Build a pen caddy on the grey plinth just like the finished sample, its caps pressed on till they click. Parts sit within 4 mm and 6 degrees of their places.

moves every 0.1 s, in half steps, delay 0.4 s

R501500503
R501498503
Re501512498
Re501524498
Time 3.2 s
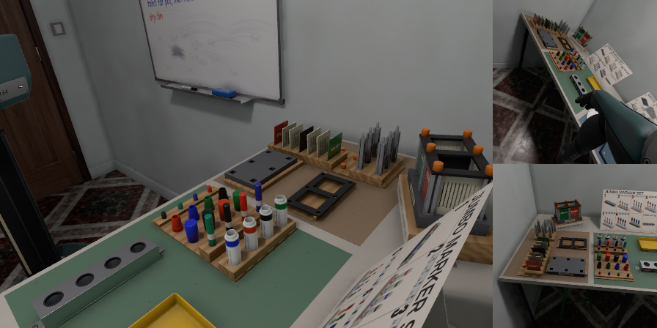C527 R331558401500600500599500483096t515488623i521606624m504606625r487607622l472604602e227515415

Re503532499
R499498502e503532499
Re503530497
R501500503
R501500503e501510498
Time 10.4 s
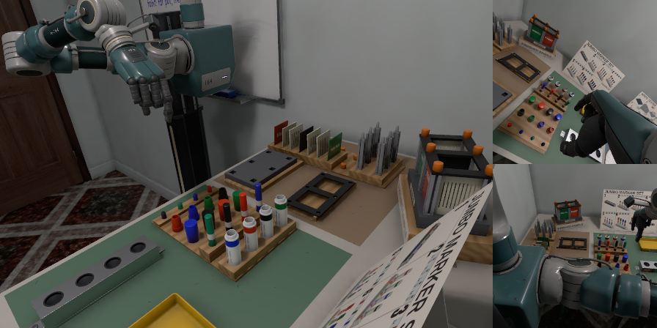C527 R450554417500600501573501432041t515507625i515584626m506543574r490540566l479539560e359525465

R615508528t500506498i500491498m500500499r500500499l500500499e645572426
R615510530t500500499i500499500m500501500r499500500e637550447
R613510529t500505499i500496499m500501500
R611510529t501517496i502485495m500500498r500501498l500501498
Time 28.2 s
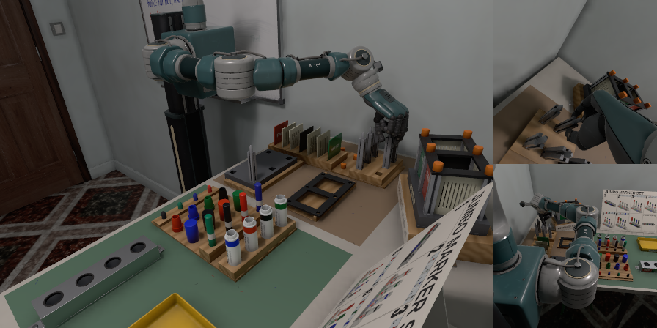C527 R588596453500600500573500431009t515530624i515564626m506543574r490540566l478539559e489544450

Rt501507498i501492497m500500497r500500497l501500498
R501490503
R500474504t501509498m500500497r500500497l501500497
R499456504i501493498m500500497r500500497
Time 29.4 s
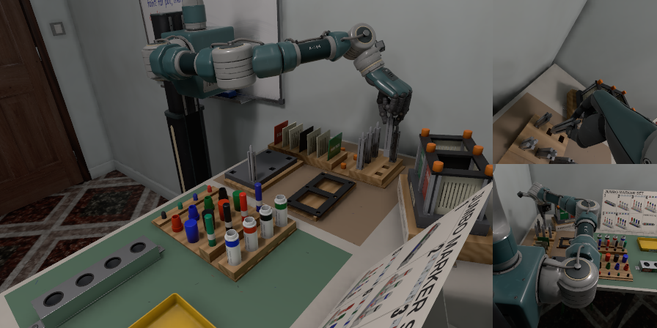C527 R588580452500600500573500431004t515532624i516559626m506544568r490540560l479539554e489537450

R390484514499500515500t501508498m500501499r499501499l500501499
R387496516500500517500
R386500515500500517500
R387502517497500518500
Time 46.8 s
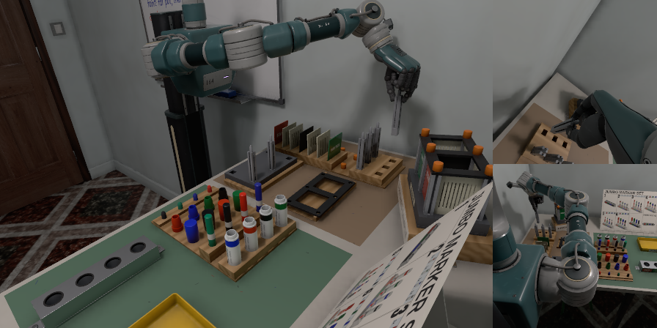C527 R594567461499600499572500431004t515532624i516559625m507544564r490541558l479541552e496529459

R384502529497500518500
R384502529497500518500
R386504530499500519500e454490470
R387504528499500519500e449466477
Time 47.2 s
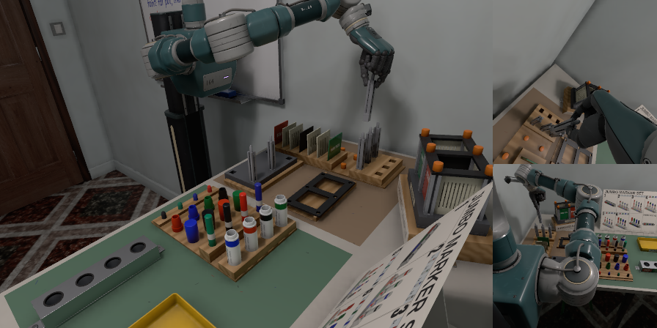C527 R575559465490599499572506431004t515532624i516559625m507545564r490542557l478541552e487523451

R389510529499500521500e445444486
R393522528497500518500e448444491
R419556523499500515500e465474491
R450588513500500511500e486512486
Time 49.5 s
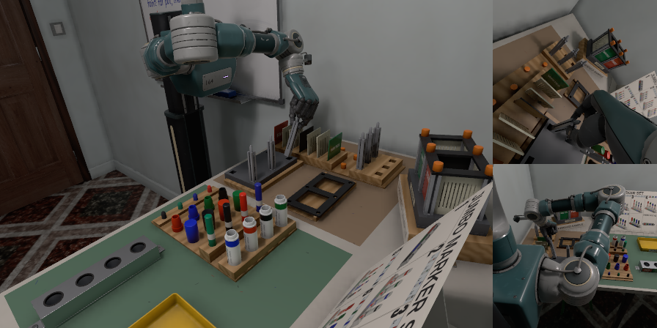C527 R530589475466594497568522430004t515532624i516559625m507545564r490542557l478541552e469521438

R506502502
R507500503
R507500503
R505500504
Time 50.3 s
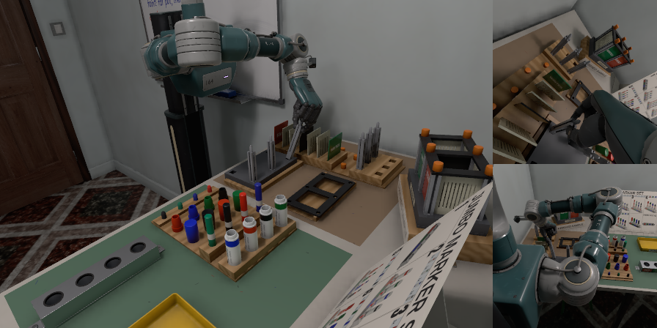C527 R532591475465594499567524430004t515532624i516559625m507545564r490542557l478541552e471523439

R471500502501500475500
R471500502500500477500
R471502502500500477500
R475504504501500479500
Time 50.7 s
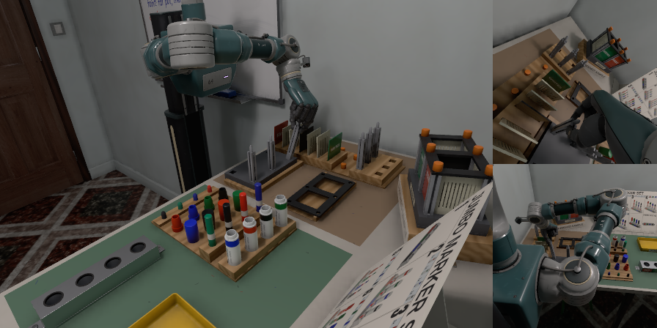C527 R530591475475597499569517430004t515532624i516559625m507545564r490542557l478541552e467523437

R484504503500500487500
hold
hold
hold
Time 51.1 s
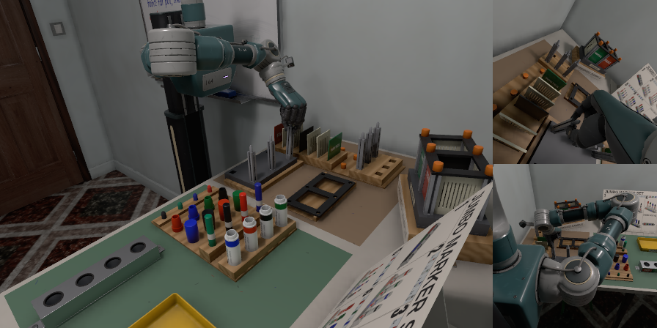C527 R525592475492600499571505430004t515532624i516559625m507545564r490542557l478541552e458525432

hold
hold
hold
R499506502
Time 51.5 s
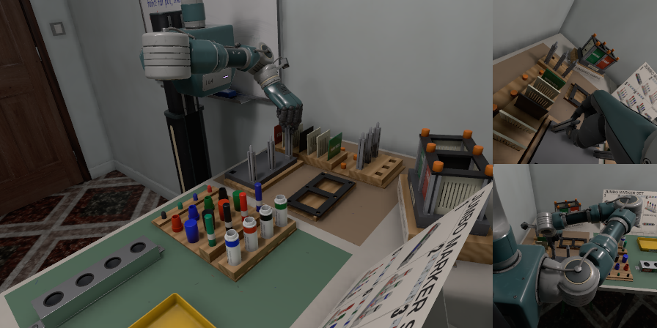C527 R524592475495600500571503430004t515532624i516559625m507545564r490542557l478541552e455527431

R499514502501500498500
R497518503501502498500e500506500
R497514503
R499508504
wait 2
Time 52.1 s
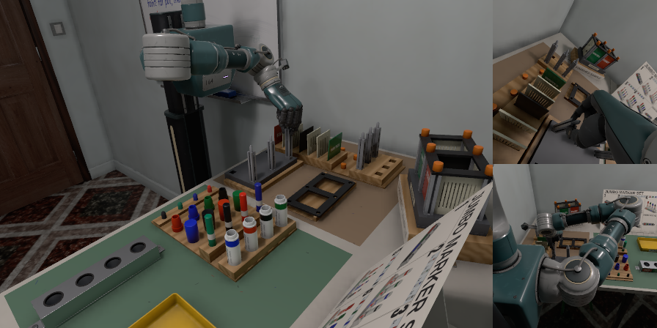C527 R523594475496600500571503430004t515532624i516559625m507545564r490542557l478541552e455528430

R499500502t500504499i500497499
Rt500499500i500499500
R501498503i500501500
Rt500498500i500502500
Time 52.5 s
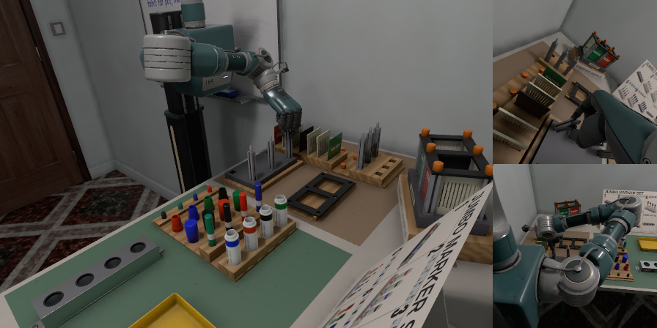C527 R523595475496600500571503429004t515532624i516559625m507545564r490542557l478541552e455528430

R500496504t500498500i500502500
R499492504t500497500i499503500
R499472504t500497500i499506500m500500502r500500502l500499502
R502450501m500497504r500499504l501497503
R514430497499500497500m500499504r500499503l500498505
R529428490t500499500m500498505r500497504
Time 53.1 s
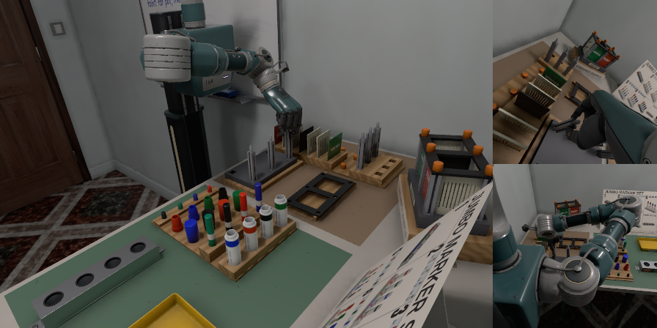C527 R523595475496600500571503429008t515530624i516561625m507545564r490542557l478541552e455528431

R560450476r500498504l500500502e510474508
R587478462500498500500m500499504l501500502e526492510
R602494455r500500502e540504513
R605498454499498497500r500500502l501500502e546510515
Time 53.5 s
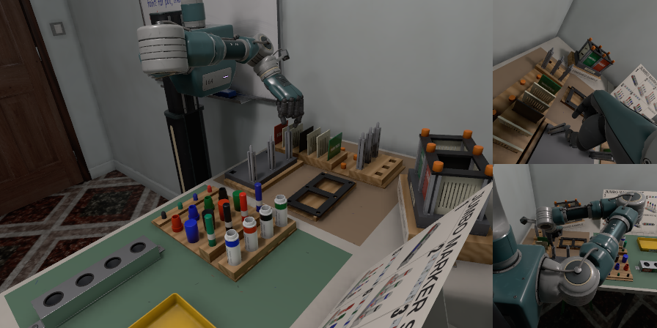C527 R525584474497600500571502429013t515527624i515567625m507543568r490541561l478539556e453523431

R604498456500498496500m499501501r500501502e546514515
R602498455e551516519
R600504456500498496500m500501501e554518522
R594512460m500501501
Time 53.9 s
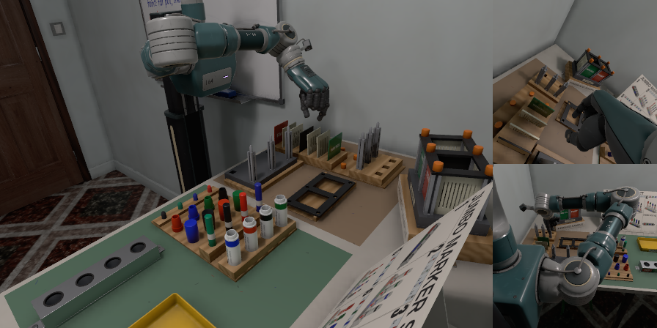C527 R543580466497600500571502430013t515527624i515567625m507542572r490539564l479539558e459520433

R564528473m500501501
R533538487
R510530497
R502512501
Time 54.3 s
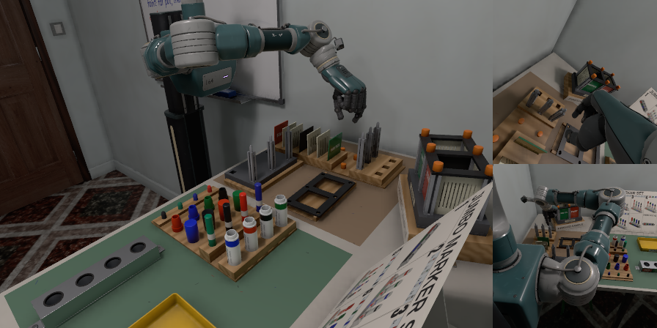C527 R564580457499600500572501431013t515527624i515567625m506543573r490540566l479539559e469523438

hold
hold
R501500503
R504500501 B499500500
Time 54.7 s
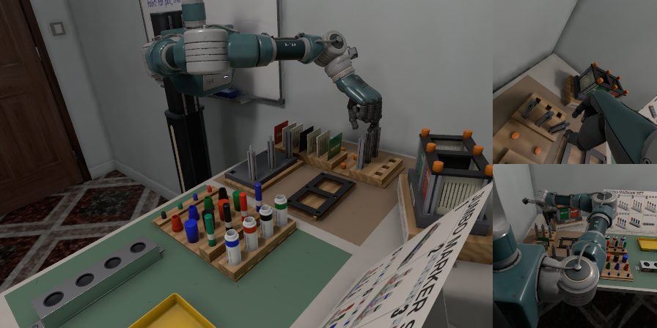C527 R570586453499600500573500431013t515527624i515567625m506543574r490540566l479539559e475527440

R507500498 B496499500
R510498497 B494499499
R512498496 B491499499
R518498492 B489499499
R522500491 B487498499
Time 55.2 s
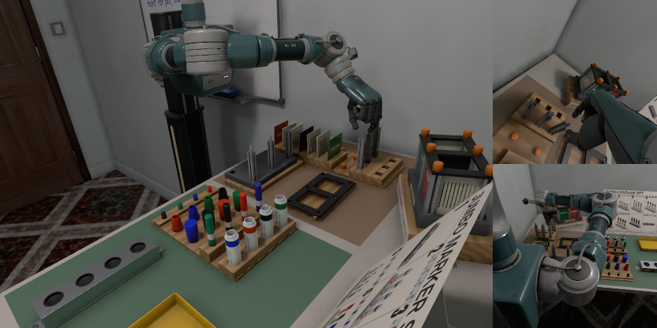C527 R571586453500600500573500431013t515527624i515567625m506543574r490540566l479539559e475528440

R525498490 B486498499
R526500486 B485498498
R527500485 B484498498
R528498487498498499500e518500515 B484498498
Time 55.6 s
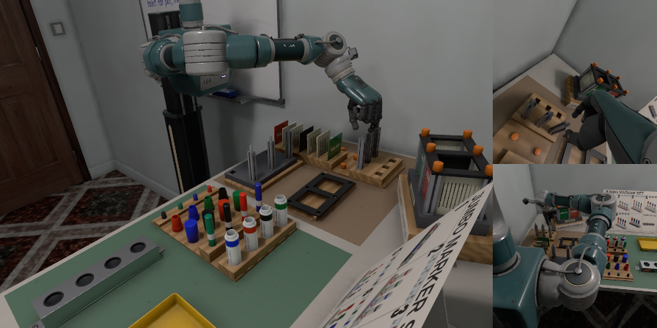C527 R571586453500600500572500431013t515527624i515567625m506543574r490540566l479539559e474528443

R528498487 B484498499
R528498487 B485498499
R526498486 B485498499
R524500488 B487498498
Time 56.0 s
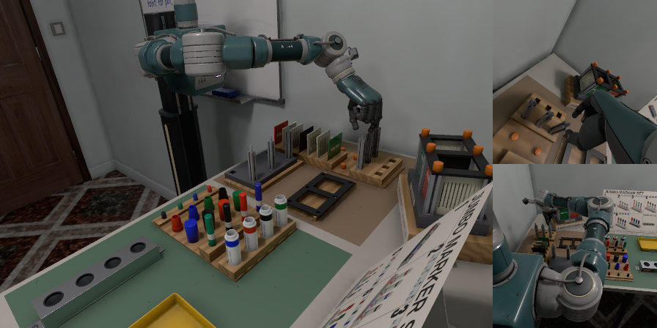C527 R571586453499600500572500431013t515527624i515567625m506543574r490540566l479539559e472530449

R519500490 B488499498
R515500493 B490499499
R512500496 B492499500
R509498499 B495499500
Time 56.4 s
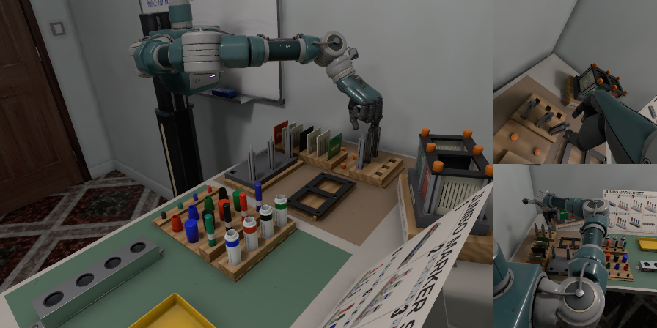C527 R571586453500600500572500431013t515527624i515567625m506543574r490540566l479539559e470530456

R504498500
hold
hold
hold
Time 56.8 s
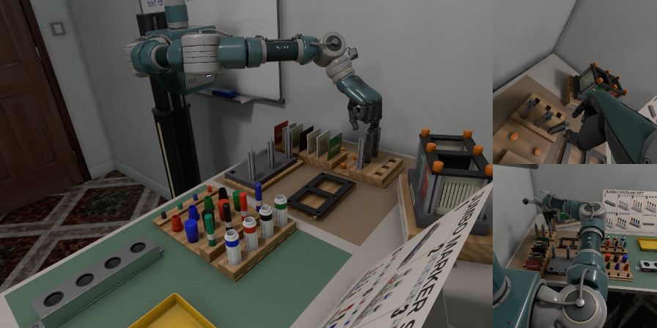C527 R570586453500600500572500431013t515527624i515567625m506543574r490540566l479539559e469532460

hold
hold
hold
hold
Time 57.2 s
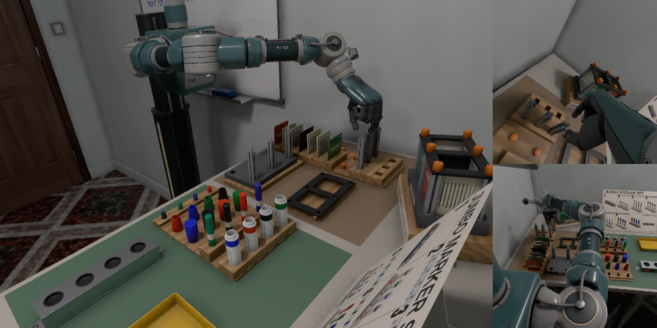C527 R571586453500600500572500431013t515527624i515567625m506543574r490540566l479539559e469532461

R500520504
R500538504
R499548504
R499542502500498500500
R499526504
R499510504
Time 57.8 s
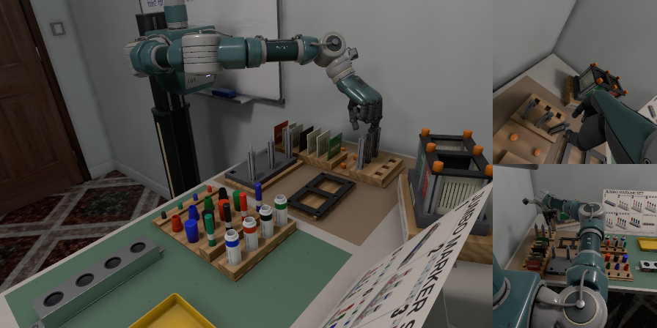C527 R571587453500600499572500431013t515527624i515567625m506543574r490540566l479539559e469532461

hold
R499498502
hold
hold
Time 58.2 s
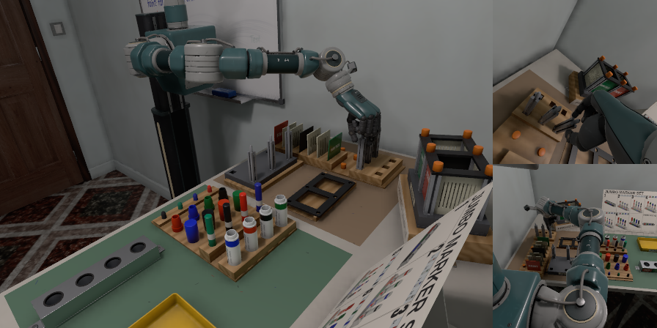C527 R571595453499600500573500431013t515527624i515567625m506543574r490540566l479539559e469537461

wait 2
Rt500504500i500495500
hold
Rt500504500i500495500
Rt500503500i501495500
Rt500503500i501495500
Rt500503500i501495500
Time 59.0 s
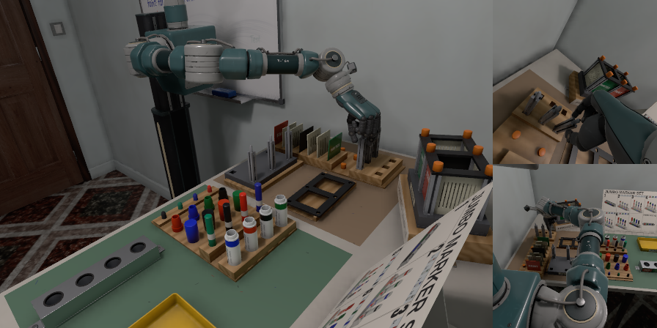C527 R571595453500600500573500431012t515527624i515566625m506543574r490540566l479539559e469537461

Rt500501500i500497499
Rt501506498i501494497m500500498r500500498l500501499
Rt501508497i501493497m500500497r500500497l500500497
Rt501509498i501493498m500500497r500500497
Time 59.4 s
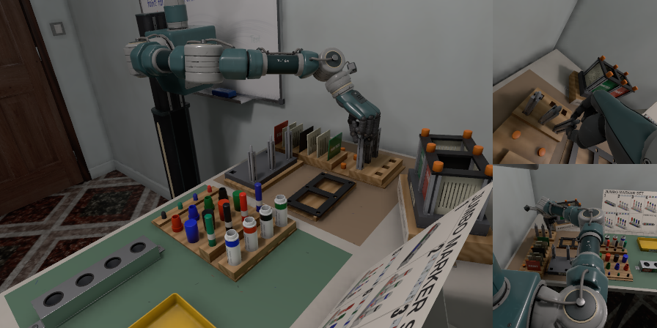C527 R571595453500600500573500431005t515531624i516560626m506544574r490540566l479539559e469537461

R499490504m500500497r500500497l501500497
R499474504t501507498i501492498m500500497r500500497
R499456502m500500497r500500497l501501498
R499446502
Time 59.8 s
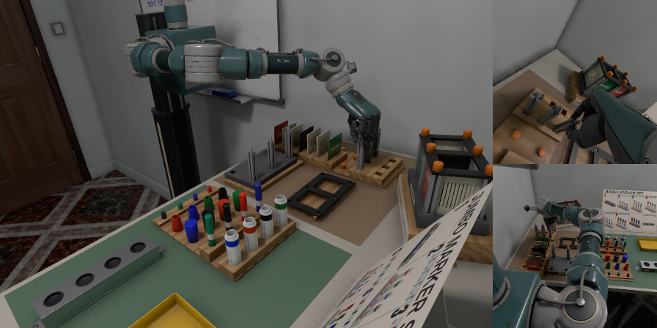C527 R571595453500600500573500431004t515532624i516559625m506544572r490540564l479539558e469537461

R499430504m500500497r500501497l500500498e502466505
R499408504e501450509
R496392505
R490388505m500501497r500501499l500501499
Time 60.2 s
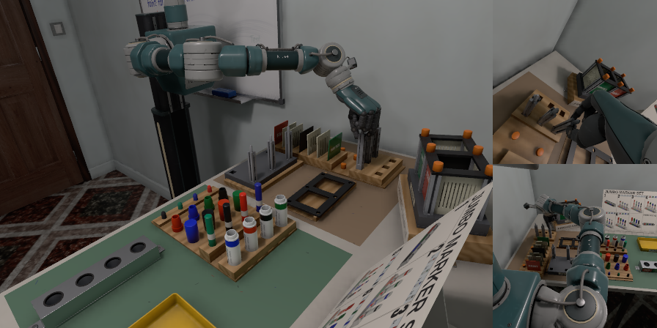C527 R571591453500600500573500432004t515532624i516559625m506544569r490540561l479539555e469535461

R468402505500500504500
R433430507499502508500
R404460511498500512500r499501499l500501499e437466462
R389482512498500512500e422470456
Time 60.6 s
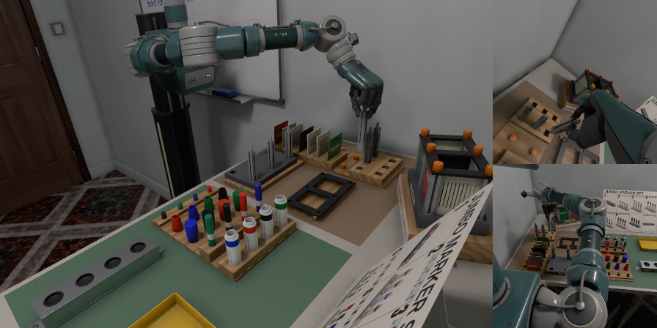C527 R570573453500600500573500431004t515532624i516558625m506544566r490541558l479539553e468526462

R386496513499500515500
R386502513499500515500
R388502514499500515500
R386502513499500515500
